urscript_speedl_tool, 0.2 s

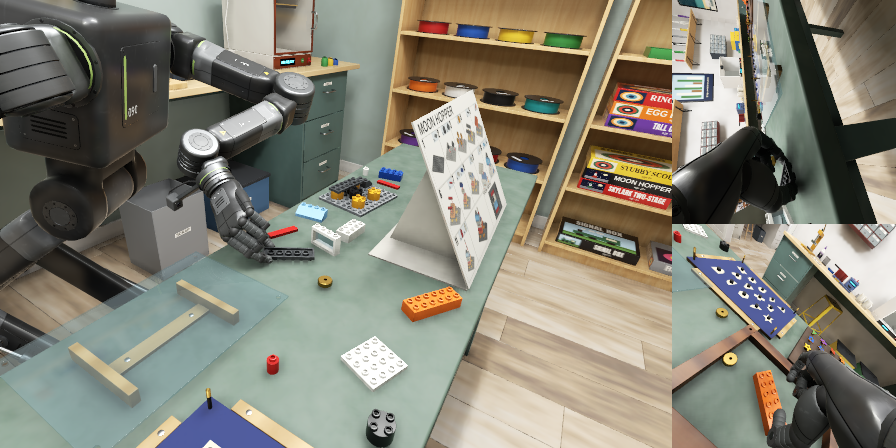R -415 357 40, 0 100 -1, 93 0 -38, 25, tips 16 19 106, 16 75 107, 6 43 74, -10 40 66, -21 39 60. L -97 401 603, 74 67 5, -7 0 100, 15, tips 14 -26 124, 15 -68 125, 6 -44 72, -10 -40 64, -21 -39 57. Base. Camera 1173, 4 49 87, 100 -8 0

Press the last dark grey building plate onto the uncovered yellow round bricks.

speedl(in_tool([0.000, 0.000, 0.000, 0.00, 0.00, 0.00]), a=5) # right
rq_move(189) # right
set_thumb([0.000, 0.000, 0.000]) # right
set_index([0.000, 0.000, 0.000]) # right
set_middle([0.000, 0.000, 0.000]) # right
set_ring([0.000, 0.000, 0.000]) # right
set_little([0.000, 0.000, 0.000]) # right
speedl(in_tool([-0.020, 0.000, -0.017, 0.00, 0.00, 0.00]), a=5) # left
rq_move(255) # left
set_thumb([0.001, -0.008, -0.001]) # left
set_index([0.001, -0.002, -0.001]) # left
set_middle([0.000, -0.001, -0.013]) # left
set_ring([0.000, 0.001, -0.014]) # left
set_little([0.004, 0.000, -0.009]) # left
set_base([0.000, 0.000, 0.00])
